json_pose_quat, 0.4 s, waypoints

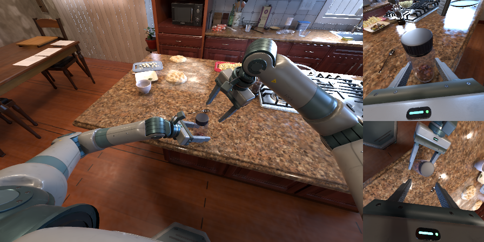R 581 1 186, 22 28 -94, 62 70 35, 81. L 569 39 44, 55 -64 -54, -76 -65 0, 79. Camera 133 22 569, 66 19 -72, 27 -96 0
{"right": {"position": [0.581, 0.001, 0.186], "rotation": [0.053, 0.348, 0.920, 0.171], "gripper": 0.081}, "left": {"position": [0.569, 0.039, 0.044], "rotation": [0.200, 0.797, -0.366, 0.436], "gripper": 0.079}}

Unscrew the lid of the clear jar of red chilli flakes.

{"right": {"position": [0.566, 0.039, 0.181], "rotation": [0.009, 0.436, 0.899, 0.041]}, "left": {"position": [0.570, 0.040, 0.043], "gripper": 0.050}}
